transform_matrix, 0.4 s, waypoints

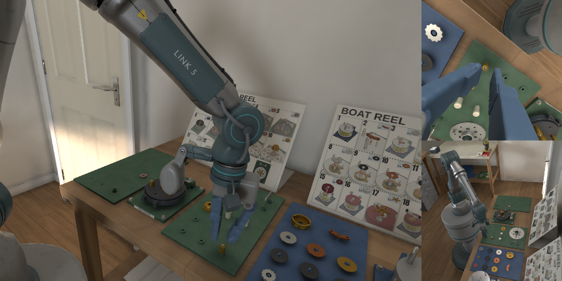R -1 -429 62, 3 4 -100, 57 82 5, 18. Base. Camera -368 -244 431, 86 -35 -37, -35 -93 7
matrix: -0.818 0.575 0.029 -0.001 0.576 0.817 0.037 -0.429 -0.002 0.047 -0.999 0.062; gripper: 0.018
base: 0.000 0.000 0.000

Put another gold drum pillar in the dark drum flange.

matrix: -0.808 0.589 0.026 -0.007 0.590 0.807 0.032 -0.432 -0.002 0.041 -0.999 0.057
